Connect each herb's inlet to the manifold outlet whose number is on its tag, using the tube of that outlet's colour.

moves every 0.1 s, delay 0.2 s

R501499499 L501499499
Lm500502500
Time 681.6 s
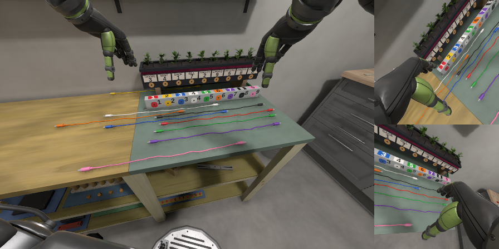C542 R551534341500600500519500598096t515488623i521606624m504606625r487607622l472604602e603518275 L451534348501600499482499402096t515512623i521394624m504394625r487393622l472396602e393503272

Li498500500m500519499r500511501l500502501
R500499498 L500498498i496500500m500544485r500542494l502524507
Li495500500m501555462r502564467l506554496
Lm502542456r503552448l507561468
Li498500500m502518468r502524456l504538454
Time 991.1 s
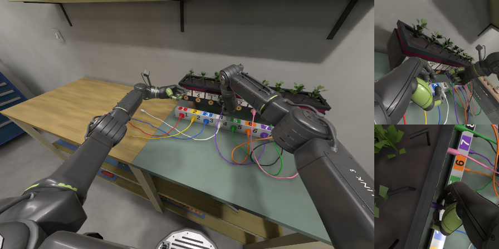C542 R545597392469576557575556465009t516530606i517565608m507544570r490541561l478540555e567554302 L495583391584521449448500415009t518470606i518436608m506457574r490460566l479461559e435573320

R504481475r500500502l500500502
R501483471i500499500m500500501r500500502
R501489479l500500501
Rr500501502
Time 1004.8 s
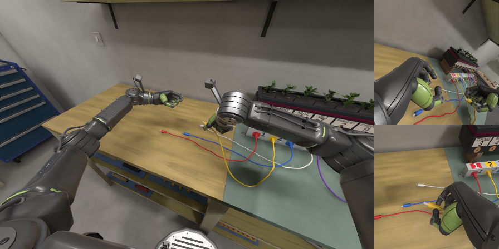C542 R525589343450583524575527560002t518535606i518558607m506545563r490543556l478541551e601561287 L496584376582521446445500416009t518470606i518436608m506457574r490460566l479461559e415582312

R551496495497513504500 L550499489e522503507
R550497494498513503500 L550499489e524502507
R551498494498513503500 L550499488e527501508
R550498493498513504500 L549498489e529500507
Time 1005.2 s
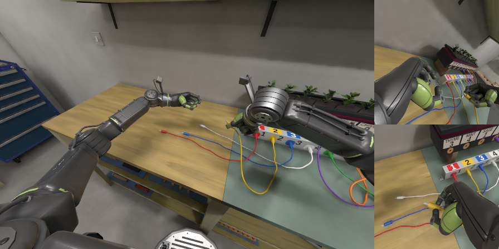C542 R548587342451581532584534543002t518535606i518558607m506545563r490543556l478541551e614562275 L518584371582521446445499416009t518470606i518436608m506457574r490460566l479461559e424583315

R551498493498513504500 L550498489e531499506
R550499493497513503500 L550499489e533497506
R550499493497513503500 L550499488
R549498493498513503500 L548499489
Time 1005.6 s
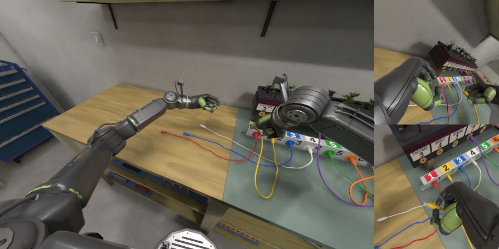C542 R570587340453579538588540525002t518535606i518558607m506545563r490543556l478541551e623561262 L540584367582521446445500416009t518470606i518436608m506457574r490460566l479461559e437582318

R549498492498513503500 L547499489
R549499492498513504500 L544498490
R549499493498513504500 L536498491
R549499493498513503500 L526499493
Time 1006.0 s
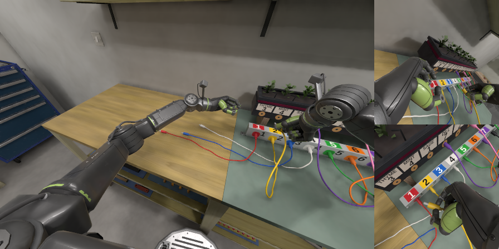C542 R593587337457578544589546505002t518535606i518558607m506545563r490543556l478541551e628561250 L562584363582521446445500416009t518470606i518436608m506457574r490460566l479461559e453581319

R549500493498513503500 L515499496
R548501493497513503500
R549500493498513503500e503494490 L499498499
R550500493498513503500
